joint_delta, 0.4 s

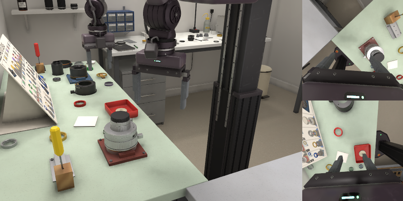R joints 88 49 -115 114 -66 -12 63, 386 -198 182, 1 0 -100, -100 1 -1, 62. L joints 84 60 -108 126 -72 -16 19, 337 219 202, 0 0 -100, 71 -70 0, 110. Torso joints 917. Base. Camera 611 774 471, -38 -84 -40, -91 41 1

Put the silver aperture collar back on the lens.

R500500500501500500500500 L500504500502498500499501 B500500500
